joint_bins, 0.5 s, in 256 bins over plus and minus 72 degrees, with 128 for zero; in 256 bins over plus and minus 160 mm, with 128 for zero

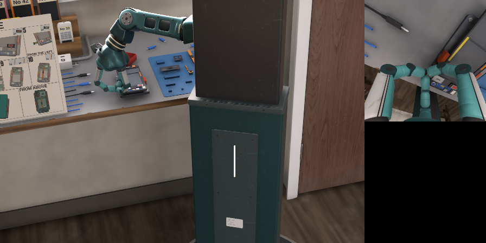R joints -79 14 77 28 -61 133, 118 433 19, 0 0 -100, 48 -88 0, 8, tips 0 -10 135, 12 7 136, -11 7 136. Torso joints 821. Base. Camera -1395 -237 979, 80 24 -55, 26 -96 -5

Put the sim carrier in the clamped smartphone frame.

129 127 130 128 127 128 7 128 127 130 131 129 130 125 129 130 128 128 128 128
